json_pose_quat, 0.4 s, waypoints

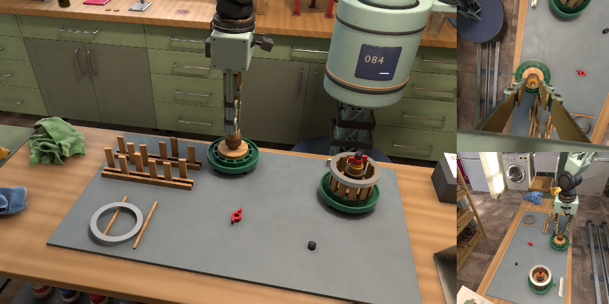R 569 -413 147, 0 0 -100, 100 0 0, 39. Camera 1368 -293 687, -77 -12 -62, -17 99 1
{"arm": {"position": [0.569, -0.413, 0.147], "rotation": [0.001, 0.707, 0.707, 0.001], "gripper": 0.039}}

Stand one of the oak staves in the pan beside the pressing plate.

{"arm": {"position": [0.578, -0.435, 0.187], "rotation": [-0.001, 0.706, 0.708, 0.001], "gripper": 0.023}}
